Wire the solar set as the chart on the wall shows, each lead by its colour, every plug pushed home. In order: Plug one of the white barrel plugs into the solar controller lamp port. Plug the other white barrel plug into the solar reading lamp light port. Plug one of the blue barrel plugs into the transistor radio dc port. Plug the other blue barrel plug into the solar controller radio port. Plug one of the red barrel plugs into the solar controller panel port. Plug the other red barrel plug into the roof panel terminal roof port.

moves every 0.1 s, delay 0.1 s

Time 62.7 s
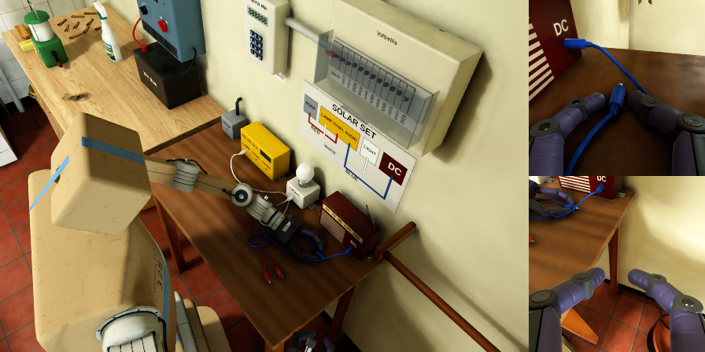C549 R536758345544553572585502447022t500480646i500519647e470740258 L544784422578527444442500419022t500519646i500481646e436743467

hold
Lt500496500i500505500
hold
Lt500495500i500505500
Lt500495500i500505500
Lt500495500i500505500
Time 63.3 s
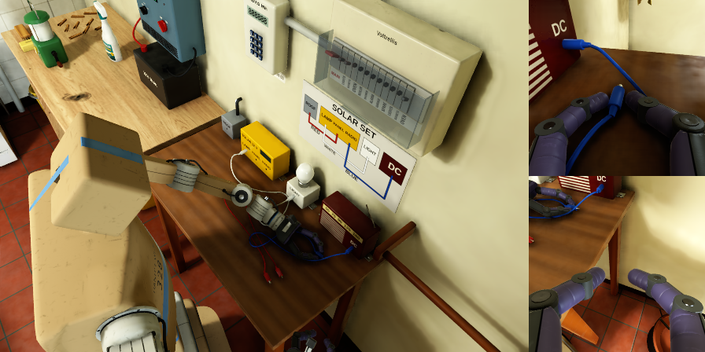C549 R536758345544553572585502447022t500480646i500519647e470740258 L544784422578527444442500419014t500516646i500485647e436743467

Lt500494500i500505500
Lt500498499i500502499
Lt500484492i500522489
Lt500470483i500540474
Lt500462475i500548461
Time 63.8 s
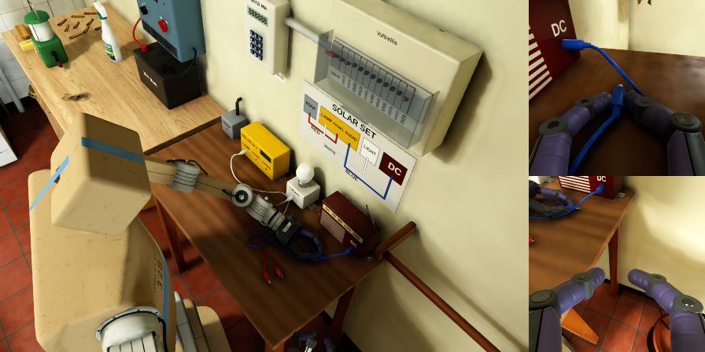C549 R536758345544553572585502447022t500480646i500519647e470740258 L544784421578527444442500419007t500513646i500490646e436743467

L497500505i500547462
L494499509t500464476
L490496515
L486491519e488497521
L484482521500499500500t500466478i500544466
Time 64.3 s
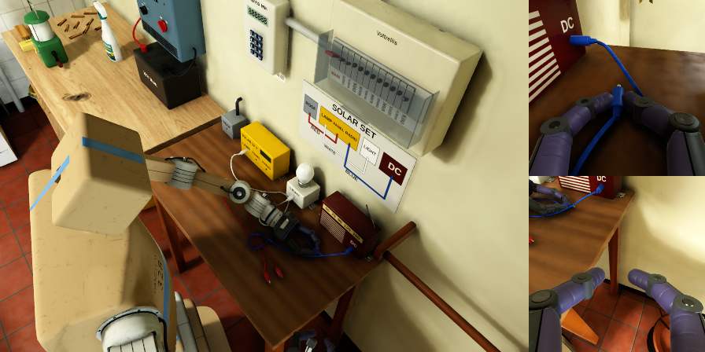C549 R536758345544553573585502447022t500480646i500519646e470740258 L540783427578528444442500419005t500512646i500490645e432743473

L484473519t500471483i500539474
L481474521500494500500t500477488i500532482
L474481528500486500500t500480491i500527486
L468488534500479499500t500476488i500532481
L465494538500475499500t500473485i500537476e451512511
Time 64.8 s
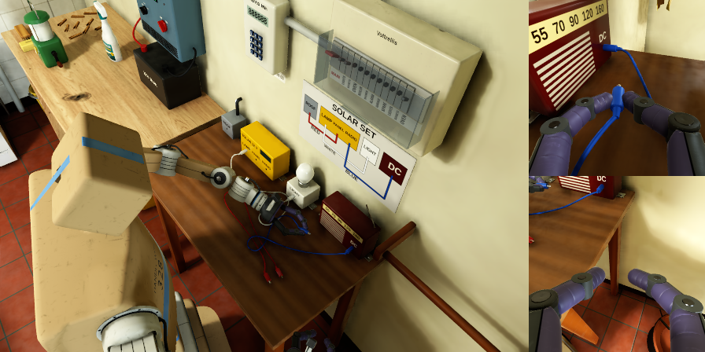C549 R536757345544553573585502447022t500480646i500519646e469740258 L527772444589528465464501407006t500512646i500490646e413745486

L464497540500472500500t500470482i500540472e453511505
L464498540499471499500t500467479i500544467e458512497
L463499540500471499500t500464476i500547462
L464498541500471500500
L464499542500470500500
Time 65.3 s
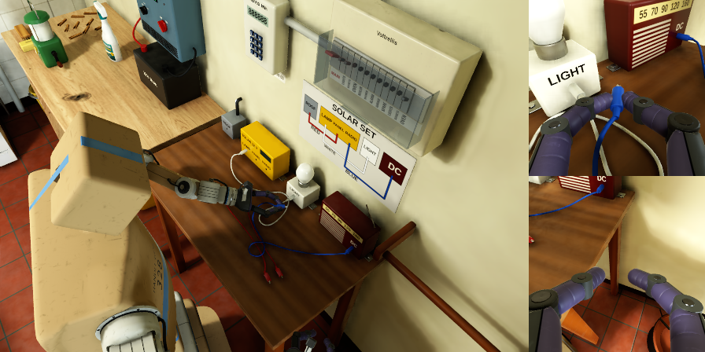C549 R536758345544553572585502447022t500480646i500519646e469739258 L509771464595529509509500400005t500512646i500490646e391751484

L465499541500470499500
L465500541501470500500
L465500541501469500500e501522462
L471504538500473500500
L482509532500479501500
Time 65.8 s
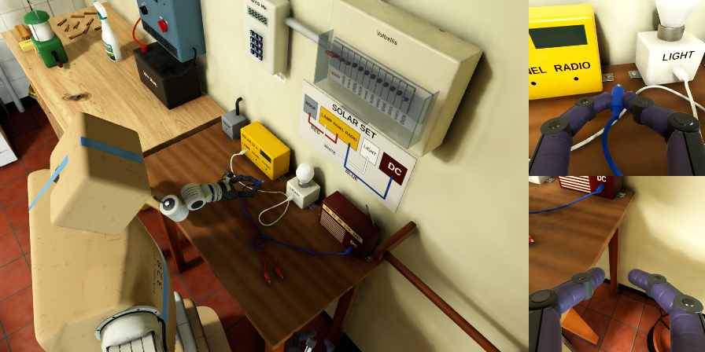C549 R536758345544553572585502447022t500480646i500519646e470740258 L491772487579529555557499418005t500512646i500490646e386760469

L494512523501487501500
L503511513501494500500
L505508507t500469481i500542469
Lt500474486i500536477
L500500501t500480490i500529484
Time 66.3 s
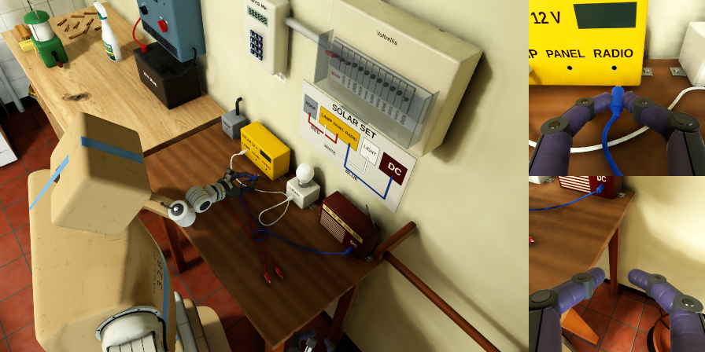C549 R536758345544553572585502447022t500480646i500519647e470739258 L491777494571529564567500425006t500512646i500490646e390762466

Lt500482492i500526487
hold
hold
L503498507
L507498513499500501500
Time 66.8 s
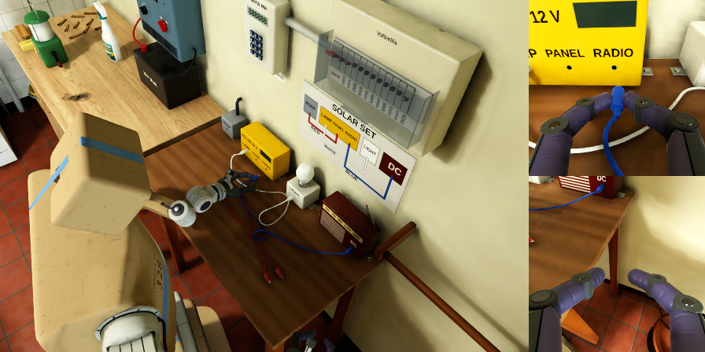C549 R536758345544553572585502447022t500480646i500519646e470740258 L492777495571529564567500425007t500513646i500490646e390762466

L510499515
L510499513499500501500
L508499510
L506499506
L505498505
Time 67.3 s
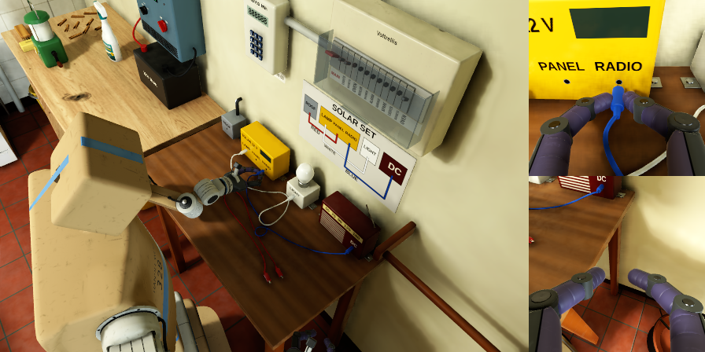C549 R536758345544553572585502447022t500480646i500519646e470740258 L497777501571531564567500426007t500513646i500490646e394760470

L505498505
L506498505t500479490i500528485e506497506
L507498506t500476487i500532481
L507498508t500473484i500537476
L508498508t500470482i500541472
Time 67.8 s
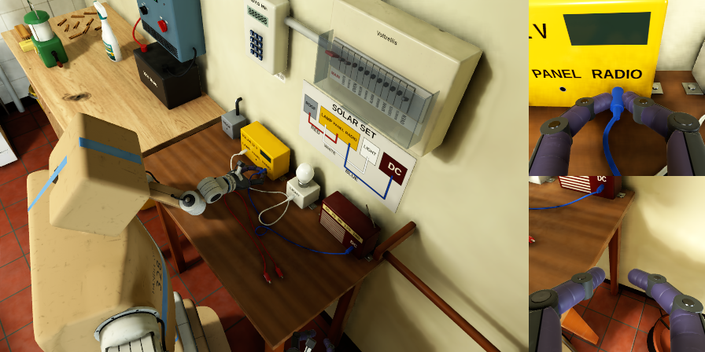C549 R536758345544553573585502447022t500480646i500519647e470740258 L500777503571531563567500426006t500512646i500489646e396759471

Lt500468479i500544467
L505497506t500465477i500547462
hold
Lt500466477
L504497505t500473484i500539474
L501498503t500490496i500515494
L498499500t500501500i500500501
L498499500t500503500i500498500
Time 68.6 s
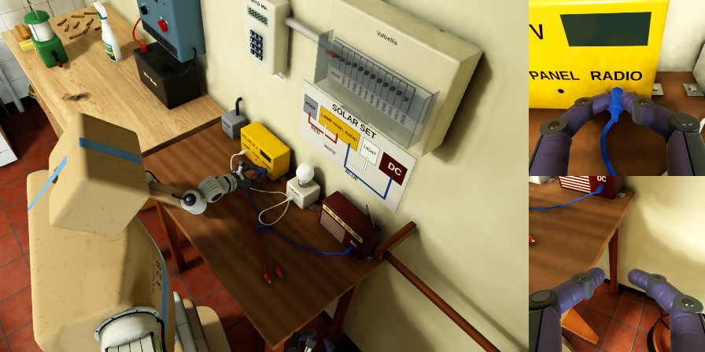C549 R536758345544553572585502447022t500480646i500519646e470740258 L500777503571531563567500425007t500512645i500488646e396759471

Lt500504500i500496500
Lt500506500i500494499
Lt500506500i500494500
Lt500503500i500497500
hold
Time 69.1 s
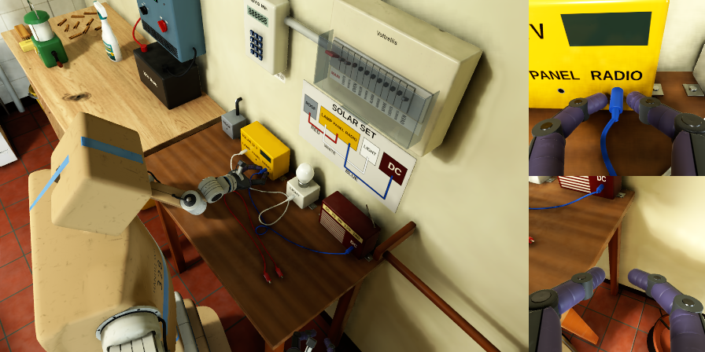C549 R536758345544553572585502447022t500480646i500519646e470740258 L500777503571531564567500425022t500520645i500481646e396759471

L497495498
L494488496
L491481491500502500500
L490476484500505500500
L494479474499512501500e488494512
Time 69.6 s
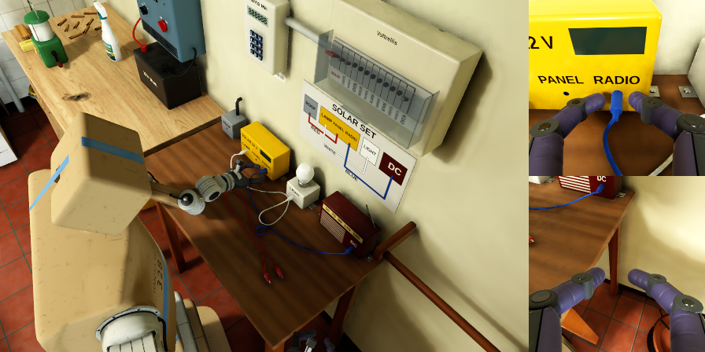C549 R536758345544553572585502447022t500480646i500519647e470740258 L497770499573531561564500423022t500519646i500481646e393759472

L500488462498521502500e481486525
L505495453498527503500e479478534
L506499450498529503500
L507500448499531504500
L507502448499532504500
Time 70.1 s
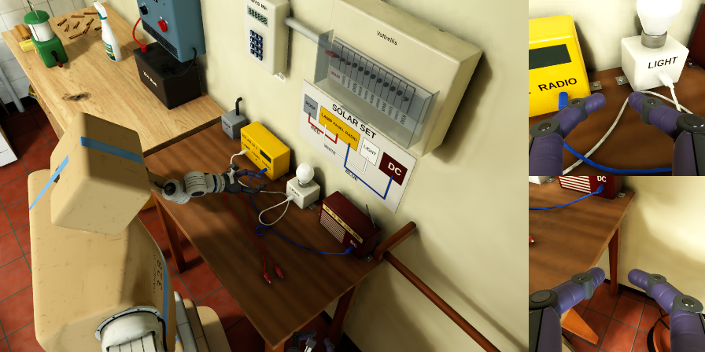C549 R536757345544553572585502447022t500480646i500519646e470740258 L499767477589536527529501404022t500519646i500481646e385749486

L507502447499533505500
L507502449499532505500
L508502449499532505500
L508502450500532505500e535486509
L509501449501532505500e543488504
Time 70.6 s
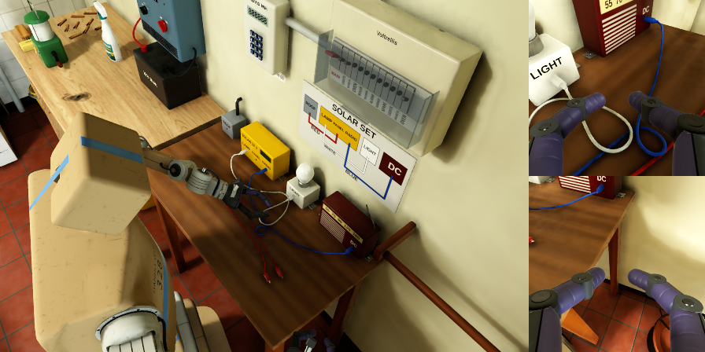C549 R536758345545553572585502447022t500480646i500519646e470740258 L504768447587543475472501404022t500519646i500481646e396740495

L509501449501532505500e548490497
L509500448502532505500
L510500448502532504500
L510502450502530503500
L508506456503526503500
